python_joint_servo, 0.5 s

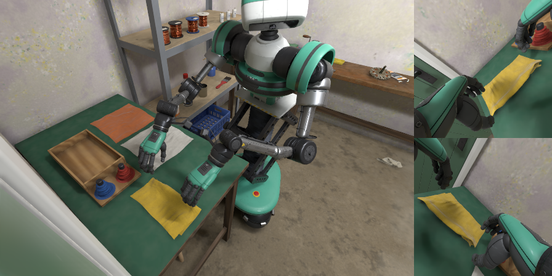R joints 50 15 -39 88 23 -67 18, 630 -24 868, 16 6 -99, 91 38 17, 60, tips 15 9 124, 21 84 125, 4 84 125, -13 84 122, -28 87 110. L joints 32 21 -20 106 11 -76 23, 597 170 868, 18 0 -98, -98 4 -18, 60, tips 15 -9 124, 21 -84 125, 4 -84 125, -12 -85 122, -28 -87 109. Torso joints 226. Base. Camera 824 493 1488, -48 -55 -68, -74 67 -1
right.servo_j([0.867, 0.260, -0.684, 1.543, 0.400, -1.170, 0.316])
right.gripper.move(0.060)
right.move_thumb(0.015, 0.009, 0.124)
right.move_index(0.021, 0.084, 0.125)
right.move_middle(0.004, 0.084, 0.125)
right.move_ring(-0.013, 0.084, 0.122)
right.move_little(-0.028, 0.087, 0.110)
left.servo_j([0.563, 0.359, -0.348, 1.848, 0.197, -1.327, 0.393])
left.gripper.move(0.060)
left.move_thumb(0.015, -0.009, 0.124)
left.move_index(0.021, -0.084, 0.125)
left.move_middle(0.004, -0.084, 0.125)
left.move_ring(-0.012, -0.085, 0.122)
left.move_little(-0.028, -0.087, 0.109)
torso.move(0.226)
base.move(0.000, 0.000, 0.000)

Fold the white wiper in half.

right.servo_j([0.884, 0.252, -0.671, 1.545, 0.417, -1.229, 0.312])
right.move_index(0.021, 0.085, 0.125)
right.move_ring(-0.013, 0.085, 0.122)
left.servo_j([0.592, 0.355, -0.348, 1.848, 0.226, -1.391, 0.378])
left.move_middle(0.004, -0.085, 0.125)
left.move_little(-0.027, -0.087, 0.109)
